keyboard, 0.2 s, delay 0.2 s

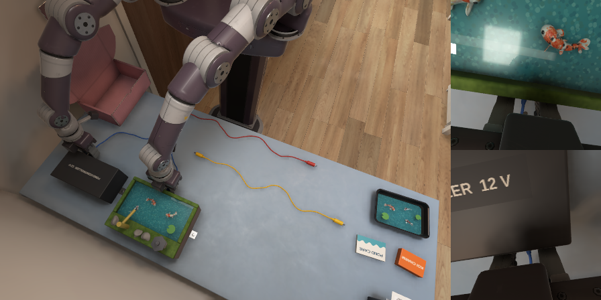R -495 784 353, -3 100 -8, -92 0 39, 30. L -192 784 222, -4 100 -8, -92 -1 40, 29. Base. Camera 827, 0 91 42, 100 0 0

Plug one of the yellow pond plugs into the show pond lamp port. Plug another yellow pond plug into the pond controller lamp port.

R> d1 r6 L> d1 r7 w1
